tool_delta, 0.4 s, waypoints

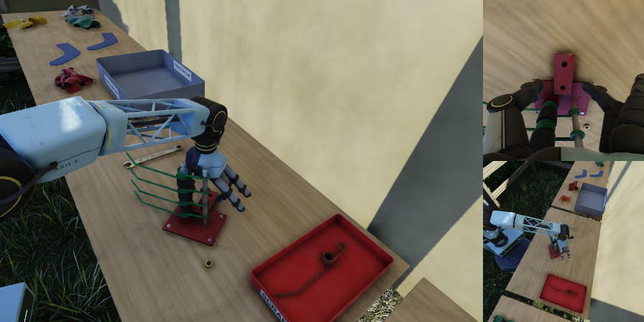R -55 651 621, 0 100 2, 95 0 -31, 72, tips 0 -49 176, 30 125 157, 0 46 178, -30 124 157. Base. Camera 716, 6 64 77, 100 -9 0

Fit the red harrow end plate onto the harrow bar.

R500501510500501501501t500500500i500500500m500500500r500500500 B500500500
